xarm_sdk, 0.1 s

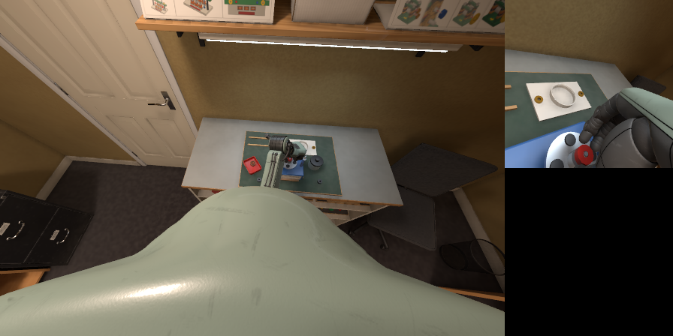R 578 -182 142, 0 0 -100, 53 -85 0, 30, tips 20 32 149, 31 80 150, 8 80 150, -13 48 80. Camera 94 2 915, 47 2 -88, 4 -100 0
arm.set_servo_cartesian([578.4, -182.3, 142.0, -179.9, 0.1, 32.1])
arm.set_gripper_position(219)
arm.move_thumb(19.8, 31.5, 149.0)
arm.move_index(30.6, 80.2, 149.9)
arm.move_middle(8.2, 80.3, 149.5)
arm.move_ring(-13.3, 48.2, 79.8)

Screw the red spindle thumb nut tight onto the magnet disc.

arm.set_servo_cartesian([578.6, -182.3, 141.9, -180.2, -0.3, 49.1])
arm.move_thumb(19.7, 31.6, 149.0)
arm.move_index(31.0, 80.6, 150.0)
arm.move_middle(8.2, 80.1, 149.5)
arm.move_ring(-13.3, 48.1, 79.3)
